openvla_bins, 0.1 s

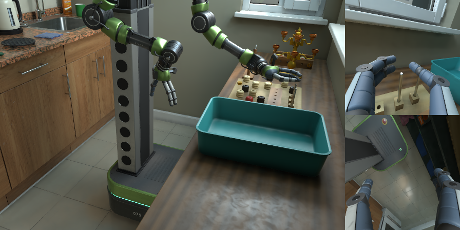R -47 -79 1388, 1 90 44, 69 32 -66, 126, tips 0 -75 146, 12 74 147, -12 74 147. L 539 -160 1335, 76 32 -56, -65 34 -68, 28, tips 0 23 145, 12 -22 146, -12 -22 146. Base. Camera 1376, 3 -89 -46

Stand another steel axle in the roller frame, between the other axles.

128 128 128 128 128 128 255 128 128 128 128 128 128 128 128 128 128 135 132 128 128 128 44 128 127 129 128 129 128 128 129 128 128 128 128
